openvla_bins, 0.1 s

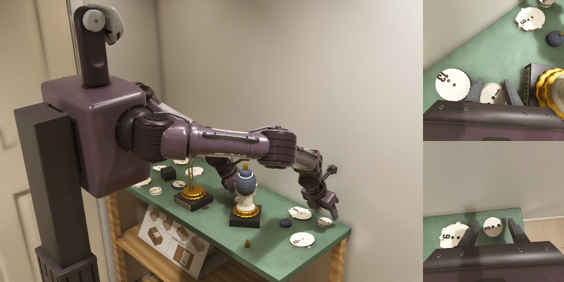R 392 242 1626, 40 64 65, 66 29 -69, 60. L 136 212 1787, 57 77 30, -7 41 -91, 42. Base. Camera 948, -3 -91 -41

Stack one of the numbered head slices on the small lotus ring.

128 128 128 128 128 128 140 122 128 128 127 118 127 97 128 128 128
